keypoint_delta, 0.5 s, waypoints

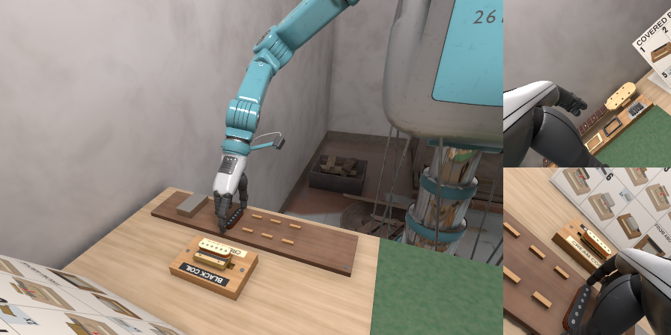R -66 387 483, 0 100 0, -46 0 -89, 51, tips 15 2 124, 15 92 125, 6 44 74. L 295 -4 180, 0 100 0, 45 0 90, 96, tips 15 12 123, 21 -106 124, 4 -106 125. Base. Camera 414, -3 48 87, 100 7 0

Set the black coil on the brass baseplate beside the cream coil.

R500501500496500491505500508t500506500i500491500m500500500 B500500500
